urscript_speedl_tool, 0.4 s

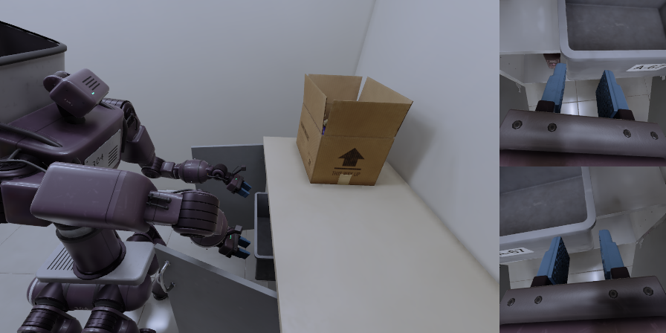R 16 775 572, 85 53 -3, -3 0 -100, 40. L 18 774 926, 82 54 -18, -22 1 -98, 40. Camera 1494, 2 55 83, 100 -4 0

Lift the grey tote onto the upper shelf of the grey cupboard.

speedl(in_tool([-0.112, -0.074, 0.080, 0.01, -0.06, 0.01]), a=5) # right
rq_move(146) # right
speedl(in_tool([-0.109, 0.067, 0.086, 0.00, -0.06, 0.00]), a=5) # left
rq_move(146) # left
